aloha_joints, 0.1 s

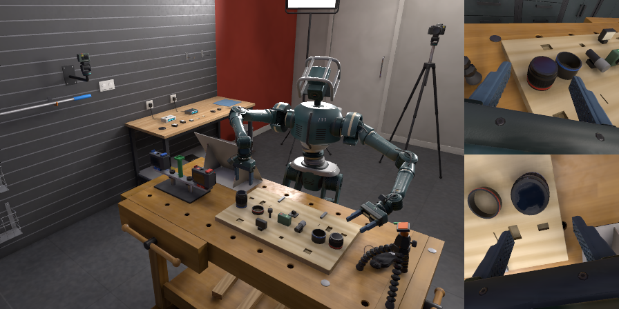R joints 105 29 -113 74 -72 80 49, 558 -186 158, -1 0 -100, -14 -99 0, 76. L joints 48 67 -61 74 -23 32 -89, 603 384 120, 75 -58 -31, -62 -79 0, 76. Torso joints 475. Base. Camera 1884 549 969, -78 -47 -40, -52 86 -1
[0.831, 1.173, -1.067, 1.295, -0.403, 0.564, -1.550, 0.69, 1.836, 0.511, -1.969, 1.293, -1.264, 1.389, 0.850, 0.69, 0.475, 0.000, 0.000, 0.000]

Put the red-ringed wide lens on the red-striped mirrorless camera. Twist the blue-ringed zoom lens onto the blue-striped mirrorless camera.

[0.832, 1.175, -1.068, 1.300, -0.404, 0.561, -1.548, 0.69, 1.836, 0.516, -1.969, 1.296, -1.264, 1.387, 0.849, 0.69, 0.475, 0.000, 0.005, 0.003]
